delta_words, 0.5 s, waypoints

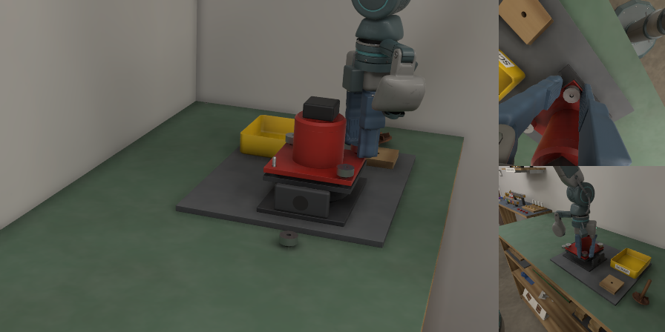R 203 401 1137, 0 100 0, 29 0 -96, 34. Camera 488, 1 36 93, 100 -4 0

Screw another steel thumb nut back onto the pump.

R right 6 away 14 ccw 58 close 34
